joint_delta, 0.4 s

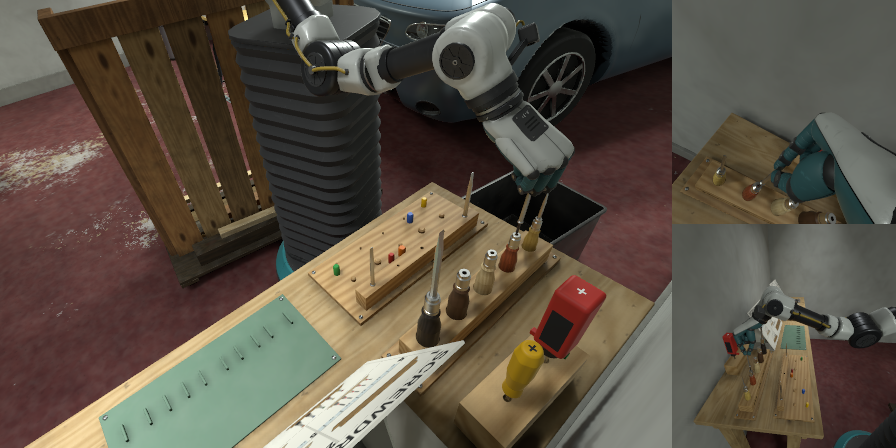R joints 45 21 69 19 -76 16, 642 -401 224, 7 19 -98, 94 -34 0, 0, tips 15 37 124, 17 50 125, 6 45 63, -10 42 57, -21 41 52. Torso joints 432. Base. Camera 654 -923 598, -43 60 -68, 85 51 -9

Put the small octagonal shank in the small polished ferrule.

R496499496500508499501t501508498i502491497m500500500r500499500l500499500 B500500500
